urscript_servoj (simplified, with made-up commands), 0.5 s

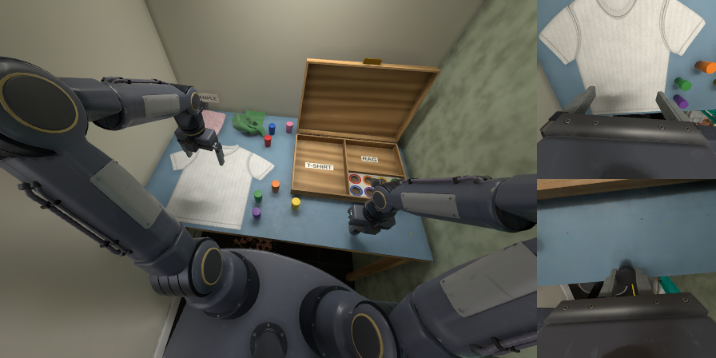R joints -14 23 -10 130 -32 32 23, 335 -192 70, 0 0 -100, 16 -99 0, 31. L joints 14 11 -2 107 -22 58 -5, 389 353 174, 0 0 -100, 0 -100 0, 110. Torso joints 465. Base. Head 17 57. Camera 39 21 706, 52 16 -84, 29 -96 0
right: servoj([-0.2373, 0.4101, -0.1808, 2.2712, -0.5532, 0.5566, 0.3993])
right: rq_move(184)
left: servoj([0.2441, 0.1943, -0.0387, 1.8663, -0.3882, 1.0163, -0.0860])
left: rq_move(0)
set_torso([0.465])
set_base([0.000, 0.000, 0.0000])
set_head([0.2979, 0.9951])

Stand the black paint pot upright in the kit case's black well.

right: servoj([-0.1226, 0.3580, -0.1497, 2.0830, -0.4512, 0.7470, 0.1661])
right: rq_move(193)
left: servoj([0.2440, 0.1953, -0.0387, 1.8656, -0.3883, 1.0161, -0.0858])
